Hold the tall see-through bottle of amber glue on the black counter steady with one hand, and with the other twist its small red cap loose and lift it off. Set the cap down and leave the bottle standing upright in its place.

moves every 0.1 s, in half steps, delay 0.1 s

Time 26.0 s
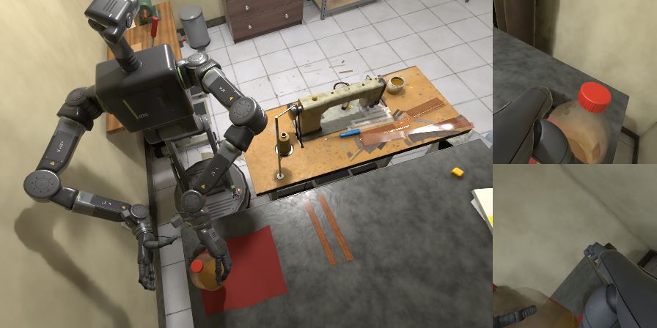C559 R405719285593501464464500407096t515464607i521630607m504630608r487631604l470623586e312674339 L441712276465565433411500546093t514511623i520401626m503405627r488403621l472402606e481660380

hold
hold
L503498503
hold
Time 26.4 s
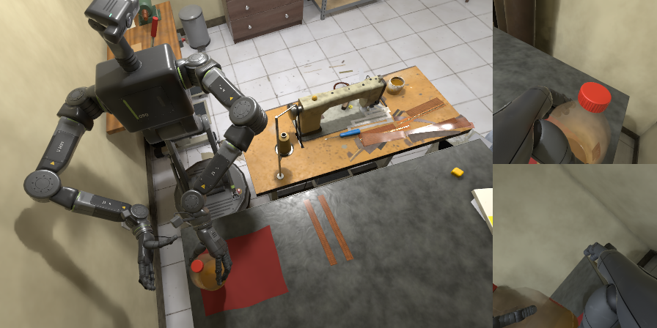C559 R405719285593501464464500407096t515464607i521630607m504630608r487631604l470623586e312674339 L441712276465565433411500546093t514511623i520402626m503405627r488403621l472402606e481660380

hold
Lt501462503i500523503m501510501
hold
hold
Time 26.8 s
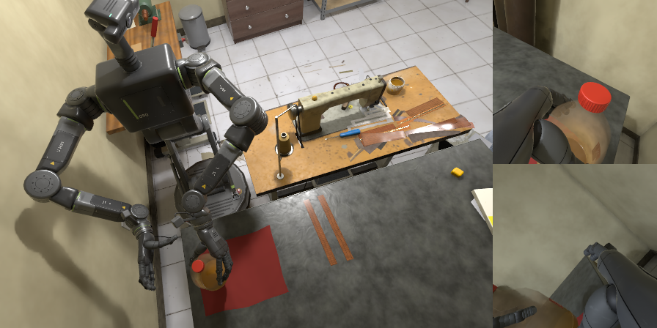C559 R405719285593501464464500407096t515464607i521630607m504630608r487631604l470623586e312674339 L441712276465565433411500546093t514511623i521402627m503405627r488403621l472402606e481660380

L500514502
L498530502e497534495
L497536503e500546498
L499526504
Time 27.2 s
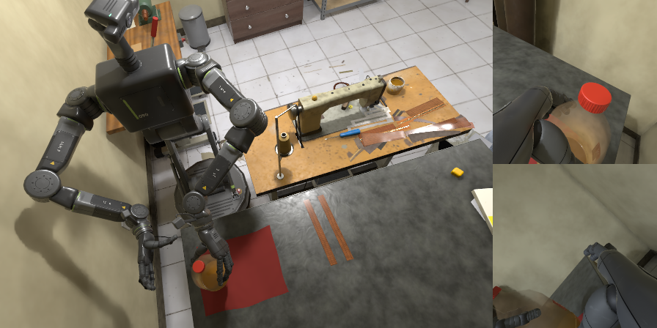C559 R405719285593501464464500407096t515464607i521630607m504630608r487631604l470623586e312673339 L441717276465565433411500546093t513511623i521402627m504405627r488403621l472402606e481666380

L501520504
L500512502
L500506502
L500504502e497516497
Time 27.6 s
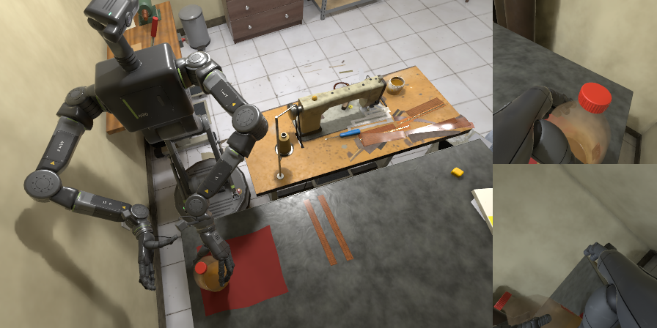C559 R405719285593501464464500407096t515464607i521630607m504630608r487631604l470623586e312674339 L441721276465565433411500546093t513511623i521402627m504405627r488403621l472402606e481669380

L499504504t503462503
hold
hold
hold
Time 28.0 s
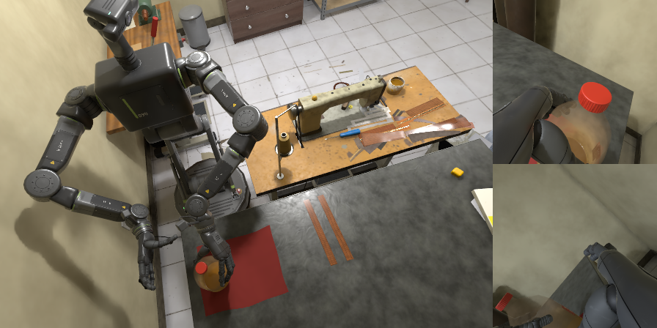C559 R405719285593501464464500407096t515464607i521630607m504630608r487631604l470623586e312673339 L441721276465565432411500546093t514511623i521402627m504405627r488403621l472402606e481670380

Lt502472504i499517503m500508500
Lt500491502i499506501m500503500
Lt500501500i500499500m500499500r500499500
Li500499500m500498500r500498500l500499499
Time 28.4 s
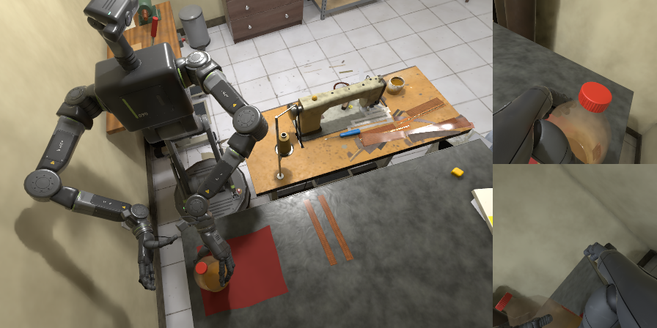C559 R405719285593501464464500407096t515464607i521630607m504630608r487631604l470623586e312674339 L441721276465565432411500546096t515513622i522401626m504405627r488403621l472402606e481670380

Lt500499501i500499500r500497500l500498499
Lt500499501i500499500m500498501r500497500l500497499
Lt500501500i500496498m500494500r500493500l500495497
Lt500504496i499486492m500485494r500486496l501493496
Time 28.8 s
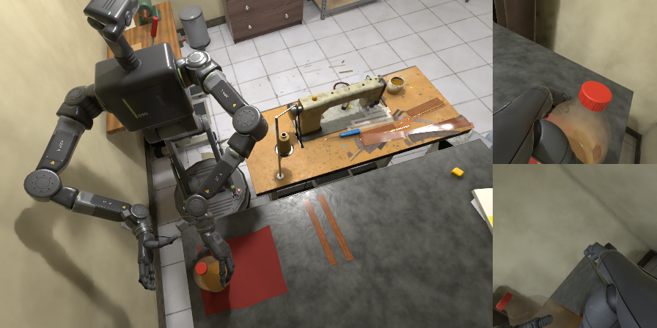C559 R405719285593501464464500407096t515464607i521630607m504630608r487631604l470623586e312673339 L441721276465565432411500546096t515517621i522397625m504400628r488399621l472399604e481670380

Lt500507494i499482488m500485492r500486495l500489492
Lt500506495i499489493m500491495
Lt499505496i500499500m500497498r500497498
Lt499506496i500504503
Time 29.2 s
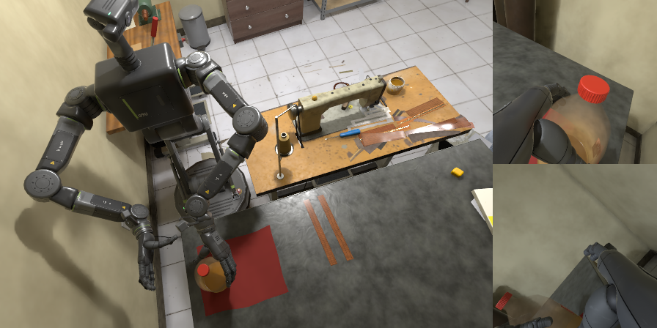C559 R405719285593501464464500407096t515464607i521630607m504630608r487631604l470623586e312673339 L441722276465565433411500546096t515525615i521381615m504385621r487384617l473391599e481670380

Lt499507495i500504503l499496497
Lt501500500
Lt501494504
Lt500492505
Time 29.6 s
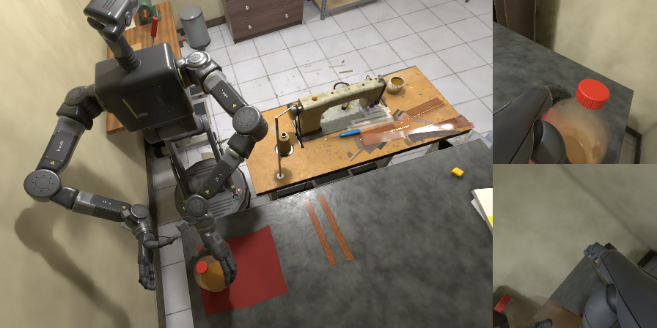C559 R405719285593501464464500407096t515464607i521630607m504630608r487631604l470623586e312673339 L441722276465565433411500546096t515529613i521385619m504385620r487384616l472389598e481670380

Lt501494503
Lt503497502
Lt501498501
Lt499499500
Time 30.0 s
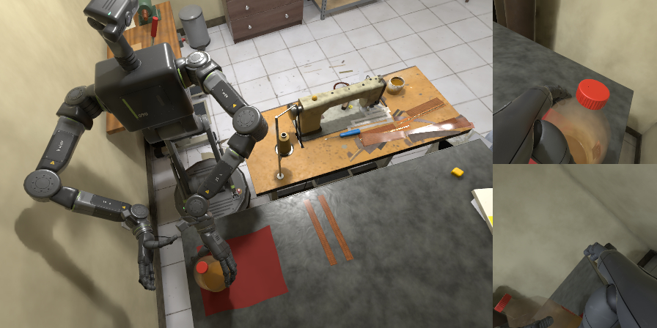C559 R405719285593501464464500407096t515464607i521630607m504630608r487631604l470623586e312673339 L441722276465565433411500546096t517522618i521385619m504385620r487384616l472388597e481670380

hold
hold
Rt500505505i500494505m500494505r500495505l502494506 L502486502
Rt501511509i500488510m500489510r500489509l502490510 L503470505
Rt501512509i500488510m500489510r500488510l501495505 L503450507
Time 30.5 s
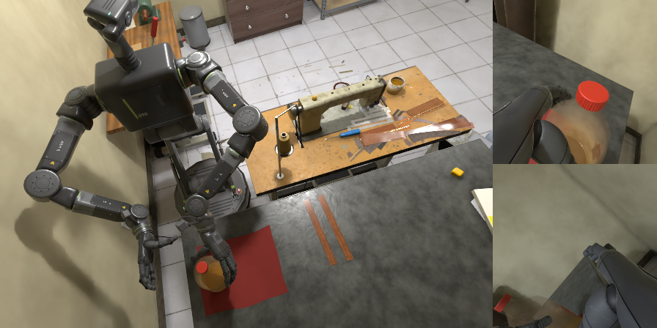C559 R405719285593501464464500407096t515469612i521624612m504625613r487626609l472616593e312673339 L441719276465565433411500546096t515521618i521385619m504385620r487384616l472388597e482669381

R502498502t500509506i500494504m500495504r500495504l500497502 L502436509
R516500502t500504503r500495503e508514500 L502422509e511454507
R535502500t500503501i500493503m500496501e523532499 L504410509e508446510
R556506496t500493495i500499501m500497502r500498502 L502404509e506448510
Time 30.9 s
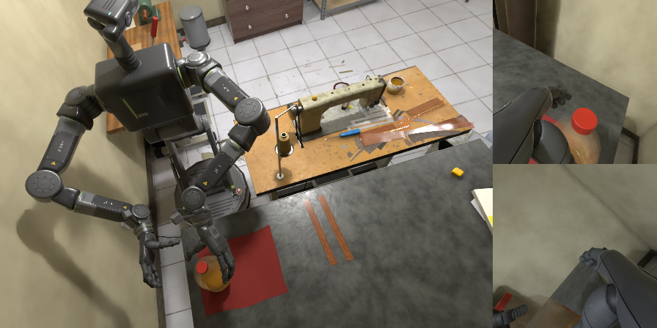C559 R408719284593500464464500407096t515478618i521616617m504619618r487617615l473610598e314676339 L442704278465565432411500546096t515521618i521385619m504385620r487384616l472388597e484661383

R573508494t500498498i500499501m500497502r500499501 L503400507e506452511
R582510490t500506503m500499500 L503402507e502452511
R581508485t501524509i500489504m500494501 L503402507e498450510
R578504480t500498499i500500501m500500501 L501402506
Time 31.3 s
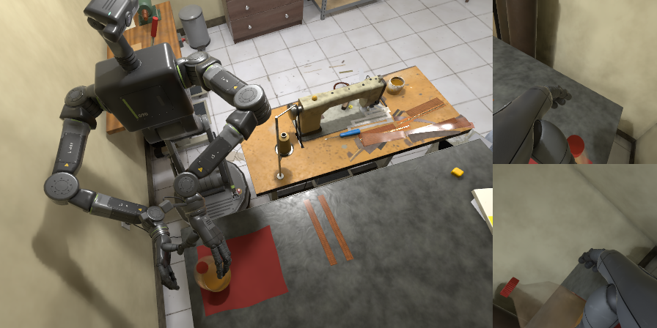C559 R424722282593500464464500407096t515484620i521613619m504614619r487616616l473610598e328681339 L443685279465565433411500546096t515521618i521385619m504385620r487384616l472388597e485650385

R575502478t500494497e569538511 L501402506
R566502478i500505498m500503500e558540515 L501422506
R554504479t500498499e558530515 L499440504
R542500485e550514513 L497468503
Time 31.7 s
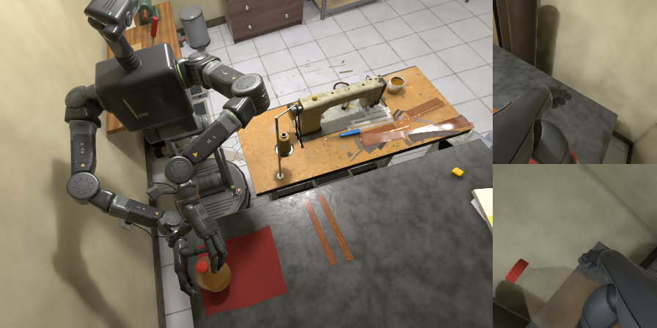C559 R439723277593500464464500407096t515479618i521615619m504616620r487616616l473610598e341687341 L443669279465565433411500546096t515521618i521385619m504385620r487384616l472388597e484643387

R529498490e539508509 L498486502
R513498495
hold
hold
